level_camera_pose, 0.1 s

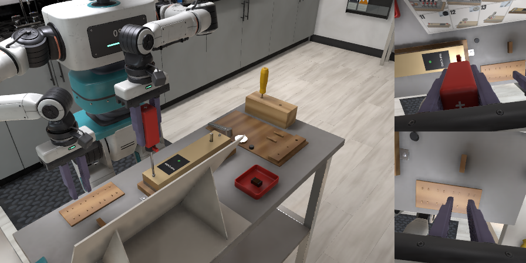R -321 613 650, 0 100 0, -71 0 -71, 28. L -138 498 728, 0 100 -1, -70 0 -71, 42. Base. Camera 696, -1 55 83, 100 2 0
R420653413500600500429500429028 L466625432500600499430500429042 B500500500

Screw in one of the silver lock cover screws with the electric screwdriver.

R420653412500600500429500429028 L466627432500600499429500429032
